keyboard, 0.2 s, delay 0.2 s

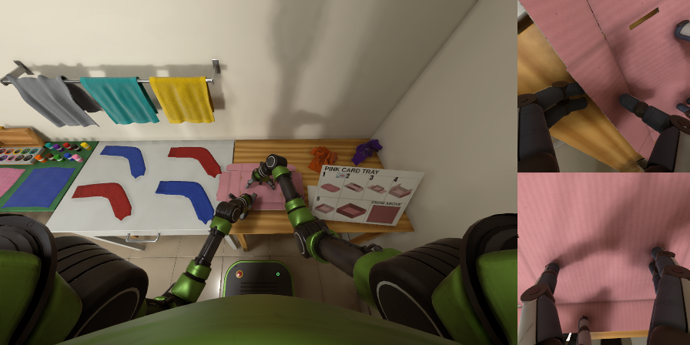R 10 853 451, 0 100 1, 100 0 1, 126, tips 0 -75 145, 12 74 147, -12 74 147. L -51 854 325, 12 98 17, 57 -21 79, 40, tips 0 29 129, 12 -28 131, -12 -28 131. Base. Head 0 57. Camera 869, 0 84 54, 100 0 0

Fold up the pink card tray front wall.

R> x9 L> r8 w5 i2 l2 x1 index 0 1 -1
